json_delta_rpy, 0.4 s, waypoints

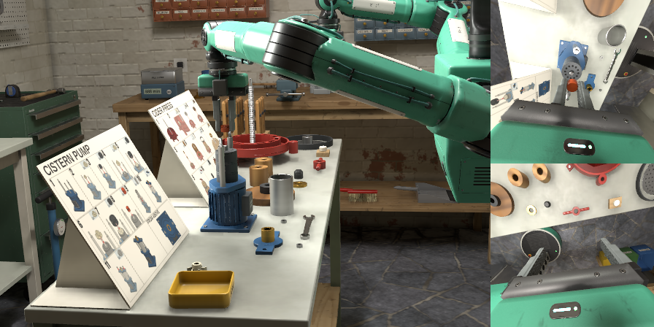R 431 -547 321, 0 0 -100, 0 -100 0, 110. L 639 26 247, 0 0 -100, -100 -1 0, 21. Base. Camera 294 1576 521, 19 -96 -23, -98 -18 -4

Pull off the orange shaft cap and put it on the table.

{"right": {"position": {"x": 0.1, "y": 1.5, "z": 0.7}, "rotation": {"roll": -0.1, "pitch": 0.0, "yaw": 0.0}}, "left": {"position": {"x": -15.7, "y": 77.8, "z": 5.6}, "rotation": {"roll": 0.0, "pitch": 0.0, "yaw": -0.5}, "grip": 0.00}}
